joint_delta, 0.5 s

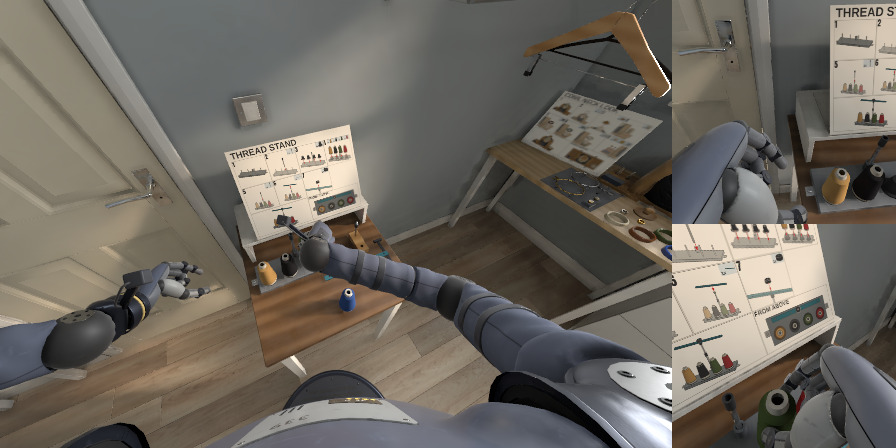R joints 38 12 -68 99 -6 -84 118, 542 41 194, 34 44 -83, 79 -61 -1, 22, tips 15 20 124, 15 70 125, 6 45 63, -10 43 55, -22 42 51. L joints -14 100 -30 142 -5 -42 147, 391 286 271, 28 -50 -82, -87 -50 1, 27, tips 15 -18 124, 15 -76 125, 6 -43 74, -10 -40 66, -21 -40 59. Torso joints 799. Base. Camera 127 -8 765, 63 -7 -77, -10 -99 0

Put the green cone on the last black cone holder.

R494484502453479515520485t501518496i502483496m500500500r500500500l501499501 L500500500499499501501501t500500500i500500500m500500500r500500500l499500499 B500500500
